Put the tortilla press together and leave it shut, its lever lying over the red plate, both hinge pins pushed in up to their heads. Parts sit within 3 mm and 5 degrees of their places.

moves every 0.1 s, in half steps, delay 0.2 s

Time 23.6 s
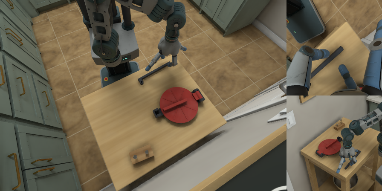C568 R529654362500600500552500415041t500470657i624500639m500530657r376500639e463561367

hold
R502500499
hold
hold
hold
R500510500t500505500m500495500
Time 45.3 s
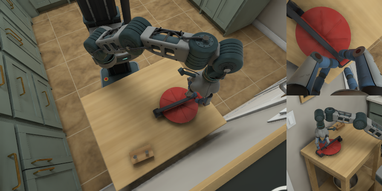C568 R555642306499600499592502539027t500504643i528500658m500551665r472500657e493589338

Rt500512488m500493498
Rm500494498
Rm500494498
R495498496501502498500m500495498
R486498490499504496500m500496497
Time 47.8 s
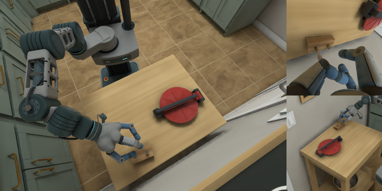C568 R487639251572565476564424488000t500528621i528500658m500528658r472500657e415588327

R486510483
R495504494501502496500
hold
hold
R500500500
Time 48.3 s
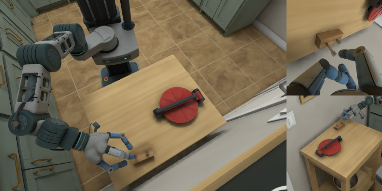C568 R481642244579556475554417484000t500528621i528500658m500528658r472500657e410594321

hold
R504502499
R509506497
R516512494
R521516494e511518493
R523516492e513516491
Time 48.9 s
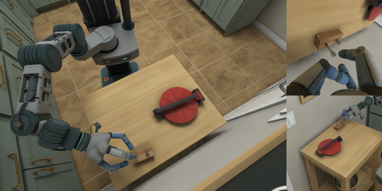C568 R482642244579556475554417483000t500528621i528500658m500528658r472500657e411595321

R523516492
R519512493
R511508497
R504502499
R502502501
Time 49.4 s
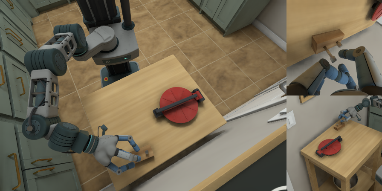C568 R487646242579556475554417483000t500528621i528500658m500528658r472500657e414598319

hold
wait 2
Ri493500501r507500501
Ri492500500r507500500
Ri490500499r509500499
Ri488500497r510500498
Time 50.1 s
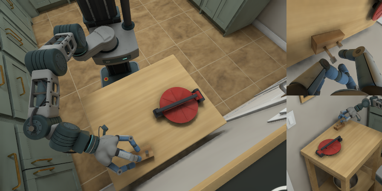C568 R488647242579556475554417483000t500528621i527500658m500528658r473500658e414598319

Ri488500496r510500497
Ri488500495r511500497
Ri488500495r511500496
Ri487500494
Ri488500494r511500495
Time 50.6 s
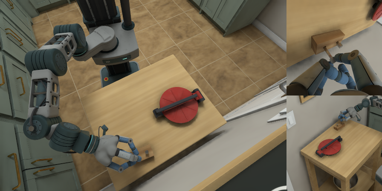C568 R488647242579556475554417483000t500528621i513500656m500528658r484500657e414598319

hold
hold
R500494500
R500488500
R500478500
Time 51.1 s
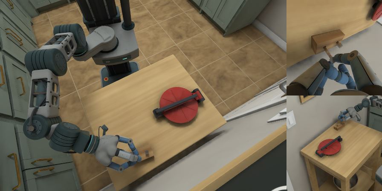C568 R488647242579556475554417483000t500528621i512500656m500528658r484500657e414598319

R501468502499500502500
R507458511494496505500
R516452524486492511500
R527458542476488518500
R537466559467482526500
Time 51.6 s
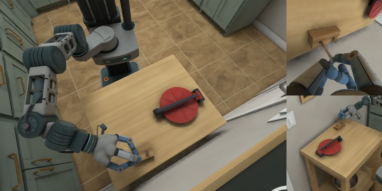C568 R488640243578557475555418485000t500528621i512500656m500528658r484500658e415595320

R547482573459476532500
R551496580456474537500e527468590
R554504585455472539500
R555506588457470539500
R556508586458468542500
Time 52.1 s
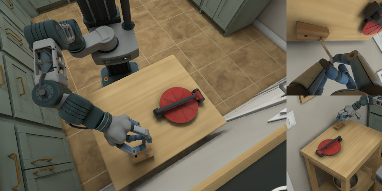C568 R498634258568566469572434520000t500528621i512500656m500528658r484500658e420584338

R556512586460468544500
R556512586461466545500
R556512586463466545500
R556514584465464546500
R558516586467464547500
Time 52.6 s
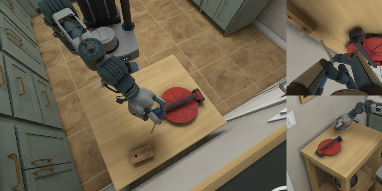C568 R512637280552576460577478560000t500528621i512500656m500528658r484500658e429578357

R558516586469464547500e559482526
R558516584471464548500e566480516
R559518582473464548500e578492513
R559520582474464551500
R558520584476462551500
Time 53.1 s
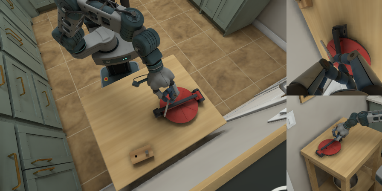C568 R526640302534581452551526582000t500528621i512500656m500528658r484500658e442574366

R560522585478462552500
R561522583480462552500
R561526581482464553500
R560532579484464554500
R560538572486466552500
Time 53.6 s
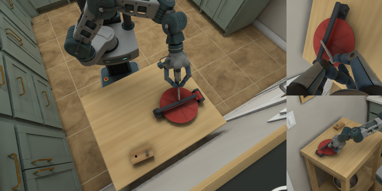C568 R540645323515582444502556583000t500528621i512500656m500528658r484500658e467577371

R554540558491472545500e611518540
R544542540493478536500
R529534521496486522500
R516526509497492511500
R506514502
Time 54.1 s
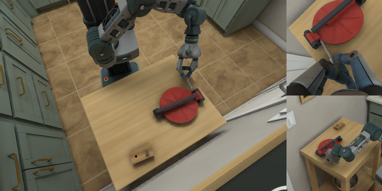C568 R553654339498579438456554571000t500528621i512500656m500528658r484500658e496583380

hold
hold
hold
R500498500500498500500
R501498498498496499500
R501500498496492499500
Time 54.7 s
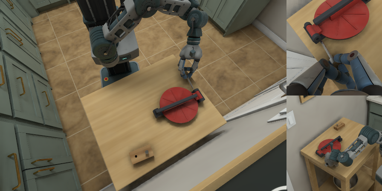C568 R555658340496578437451553569000t500528621i512500656m500528658r484500658e500585382

R501500496496492499500
R500500494497492497500
R503498490497494497500
R503498490
R505500491
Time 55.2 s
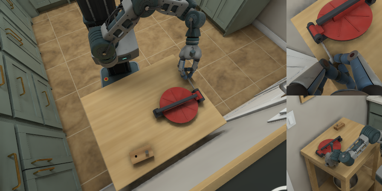C568 R556658339500576435447555565000t500528621i512500656m500528658r484500658e498585382

R505500489
R503500489
R503500489
R503500490
R505498489
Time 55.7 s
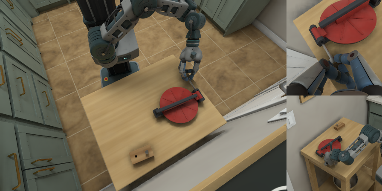C568 R557658336501576435447556564000t500528621i512500656m500528658r484500658e498585381

R505498489
R505500489
R503500490
R503500490
R505500489
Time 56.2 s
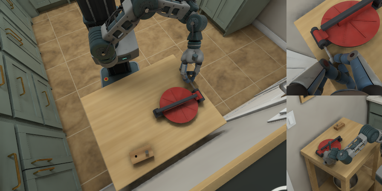C568 R558658333501576435447556564000t500528621i512500656m500528658r484500658e499585379

R505500489
R505500489e509474498
R503498489
R505498491
R503498490
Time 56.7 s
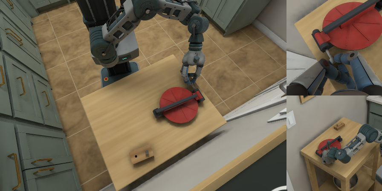C568 R559658330501575434447556564000t500528621i512500656m500528658r484500658e500583378

R503500489
R505500491
R505500491
R505500489
R505500489
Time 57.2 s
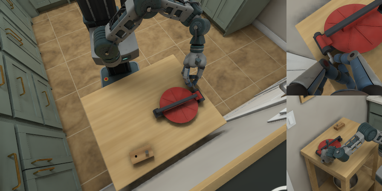C568 R561658328501576435447556564000t500528621i512500656m500528658r484500658e501582377

R505500489
R505500489
R505500489
R505500489
R505500491
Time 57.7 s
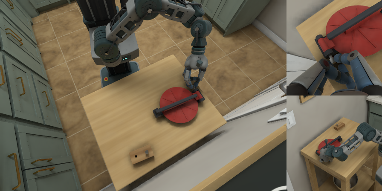C568 R562658325501576435447556564000t500528621i512500656m500528658r484500657e503583376

R505500491
hold
R500500500
hold
hold
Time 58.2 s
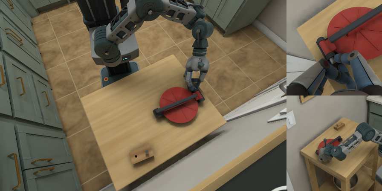C568 R563658323501576435447556564000t500528621i512500656m500528658r484500657e503583375

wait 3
Ri500500498r499500499
Ri507500500r493500500
hold
Ri507500500r493500499
Ri507500499r492500500
Ri508500500
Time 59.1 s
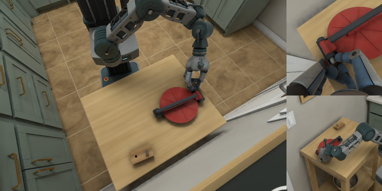C568 R563658323501576434447556563000t500528621i517500656m500528658r479500657e503583375

Ri508500501
Ri505500502
hold
hold
R497496503
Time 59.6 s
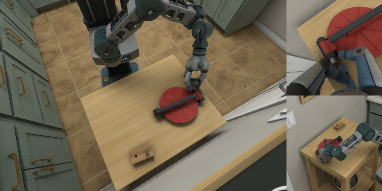C568 R563658323501576434447556563000t500528621i528500657m500528658r471500657e503583375

R495490509
R492472512
R488454511501502496500
R480436502502510488500
R471426491502516478500
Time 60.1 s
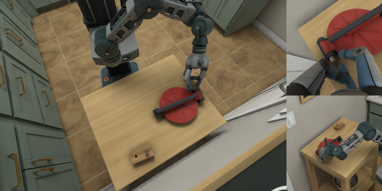C568 R562654325502576435447556564000t500528621i529500657m500528658r471500657e502582375

R461432476504524466500
R451446460506532458500
R447464448511538451500
R446480444512540447500
R443490441514540446500
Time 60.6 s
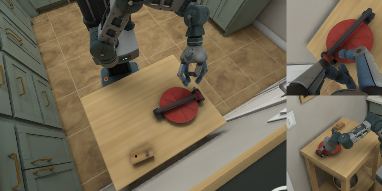C568 R552638320510576436478564573000t500528621i529500657m500528658r471500657e487573372

R444496442516538446500
R445500440518538447500e405492476
R445502440520540448500
R443504439522540448500
R445506440522538448500
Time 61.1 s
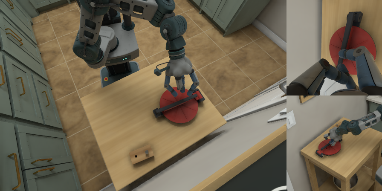C568 R538636304524576440536551578000t500528621i529500657m500528658r471500657e462568364

R445508440524538449500
R445508440526538449500
R446510438528536448500
R446510438530536448500
R444510437531536451500
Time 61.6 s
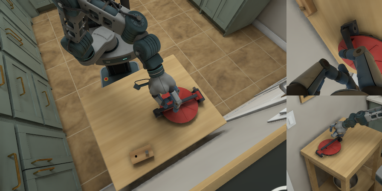C568 R524638289539573444577508564000t500528621i529500657m500528658r471500657e443566360

R446512438531536451500
R446514438533534452500
R444512437535534452500
R444514435537534453500
R447514434537532453500
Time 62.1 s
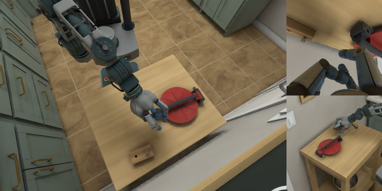C568 R511641273553568449585457531000t500528621i529500657m500528658r471500657e432567355

R449518434539532453500
R450520437540530456500
R457522443537526461500
R465524450531520467500e478538449
R479520465521514477500
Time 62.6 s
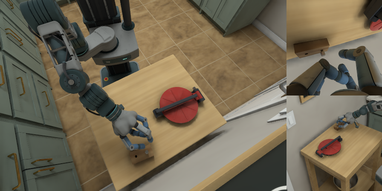C568 R497645257565561454562423486000t500528621i529500657m500528658r471500657e424573343

R488516478513508485500
R497508491
R497504495501502498500
hold
hold
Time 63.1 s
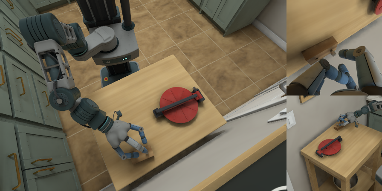C568 R493649250570557456548417470000t500528621i529500657m500528658r471500657e421579335

hold
R504502499
R507506496
R515510492
R520514489
R522516488500498500500
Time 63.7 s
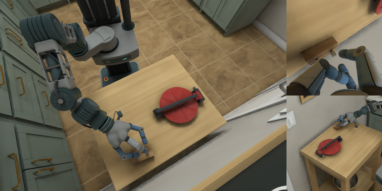C568 R494650250570557456548418470000t500528621i529500657m500528658r471500657e421579334

R521518487
R514512489
R512508495
hold
hold
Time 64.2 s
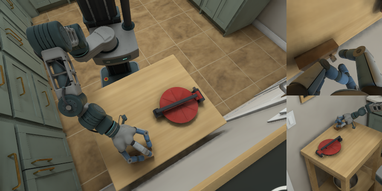C568 R499654247570557456548418470000t500528621i529500657m500528658r471500657e425583330

R500500500
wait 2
Ri493500501r507500501
Ri492500500
Ri491500499r508500500
Ri489500497r511500497
